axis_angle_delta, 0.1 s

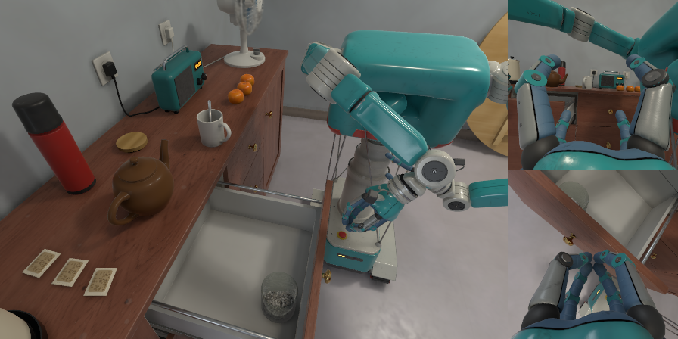R 568 -114 227, 20 -58 -79, -97 -4 -22, 7, tips 0 -11 123, 10 0 123, 0 10 123, -10 0 123. L 312 14 252, 0 -86 52, -66 39 65, 111, tips 0 63 123, 62 0 123, 0 -62 123, -62 0 123. Camera 1022 -207 770, -71 -22 -67, -28 96 -2

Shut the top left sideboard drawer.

right position: -0.3 0.4 -3.9; rotation: -0.89 0.06 -0.45 4.4; gripper: 0.0; thumb: 0.0 0.5 -0.2; index: -0.7 0.0 -0.3; middle: 0.0 -0.7 -0.3; ring: 0.7 0.0 -0.3
left position: 0.0 0.0 0.0; gripper: 11.1; thumb: 0.0 0.0 0.0; index: 0.0 0.0 0.0; middle: 0.0 0.0 0.0; ring: 0.0 0.0 0.0
